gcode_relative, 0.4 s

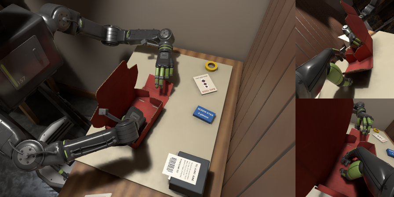R 438 102 32, -40 -1 -92, -5 100 2, 13, tips 15 32 124, 24 62 126, 6 58 124, -10 40 66, -22 39 59. L 460 326 58, 28 -56 -78, -35 70 -63, 68, tips 14 -5 124, 24 -88 125, 7 -89 126, -10 -40 66, -21 -39 60. Base. Camera 809 -256 895, -34 47 -81, 84 54 -3

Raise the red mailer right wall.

T1 G91 G1 X0.3 Y-0.6 Z1.4 A0.0 B0.0 C0.0 S24.2
T1 M100 (middle) -0.3 4.9 -0.2
T2 G91 G1 X0.5 Y-0.2 Z-1.4 A0.0 B0.0 C0.0 S68.1
